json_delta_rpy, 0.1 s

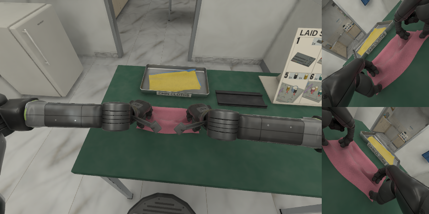R 414 -85 17, 9 -2 -100, 96 26 8, 29, tips 15 26 124, 23 70 125, 6 69 125, -10 40 66, -22 39 60. L 410 107 17, 8 2 -100, -96 26 -7, 30, tips 15 -25 125, 24 -69 125, 6 -69 125, -10 -40 66, -22 -39 60. Base. Head 6 49. Camera 92 8 516, 62 6 -78, 10 -100 0

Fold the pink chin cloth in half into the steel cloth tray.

{"right": {"position": {"x": 0.7, "y": 0.2, "z": 1.9}}, "left": {"position": {"x": 0.6, "y": 0.3, "z": 1.8}, "rotation": {"roll": 0.0, "pitch": 0.1, "yaw": 0.0}, "grip": 0.29}}
